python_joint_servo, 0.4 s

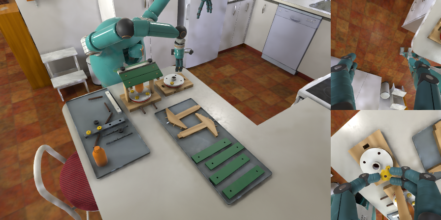R joints 133 26 -105 76 -50 75 -68, 461 60 156, -1 -1 -100, 67 -74 0, 17, tips 0 -19 129, 12 15 131, -12 15 131. L joints 16 128 8 78 -55 108 -90, 336 518 339, 0 0 -100, 0 -100 0, 126, tips 0 75 145, 12 -74 147, -12 -74 147. Torso joints 470. Base. Camera 1116 -854 874, -46 56 -69, 77 64 0
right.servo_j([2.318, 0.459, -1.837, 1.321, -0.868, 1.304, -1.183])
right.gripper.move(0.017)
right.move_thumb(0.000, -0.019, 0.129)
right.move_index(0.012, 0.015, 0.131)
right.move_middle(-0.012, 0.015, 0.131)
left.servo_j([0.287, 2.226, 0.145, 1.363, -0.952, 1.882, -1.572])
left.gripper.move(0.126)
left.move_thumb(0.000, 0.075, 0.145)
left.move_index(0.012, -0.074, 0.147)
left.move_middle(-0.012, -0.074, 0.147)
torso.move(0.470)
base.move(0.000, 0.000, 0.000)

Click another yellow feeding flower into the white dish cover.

right.servo_j([2.211, 0.310, -1.875, 1.243, -0.934, 1.189, -1.093])
right.gripper.move(0.002)
right.move_thumb(0.000, -0.007, 0.123)
right.move_index(0.012, 0.003, 0.125)
right.move_middle(-0.012, 0.002, 0.124)
left.servo_j([0.287, 2.226, 0.145, 1.364, -0.951, 1.882, -1.571])
